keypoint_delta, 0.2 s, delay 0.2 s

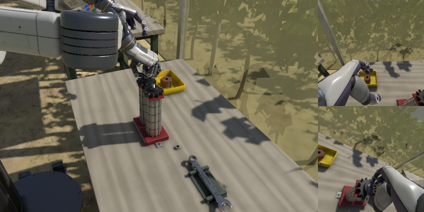R -36 459 755, -1 100 1, 100 1 3, 5, tips 18 33 106, 19 60 108, 7 45 62, -11 42 56, -22 42 51. L -87 385 961, 36 82 -45, -78 0 -62, 69, tips 15 -5 124, 24 -89 126, 6 -89 125, -10 -40 66, -21 -39 59. Base. Camera 677, 1 61 79, 100 -1 0

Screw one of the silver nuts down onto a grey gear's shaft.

R497501503513500513489500481t501504498i501494497m500500500r500500500l501499500 L500500501504500502497500496t500500500i500500500m500499500r500500500l500500499 B500500500
